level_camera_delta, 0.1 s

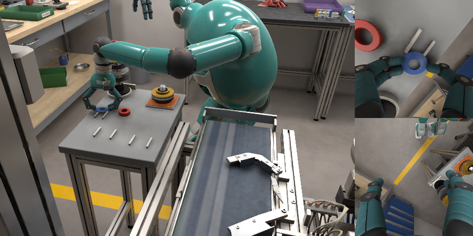R -155 325 1378, 0 100 0, 47 0 -88, 126, tips 0 -75 146, 12 74 147, -12 74 147. L -279 593 997, -10 98 -15, -94 -14 -30, 43, tips 0 32 130, 12 -27 131, -12 -28 130. Base. Camera 597, 0 53 85, 100 0 0

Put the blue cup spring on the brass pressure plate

R499500500 L499502499500500500499t500500501i500501500m500501500 B500500500
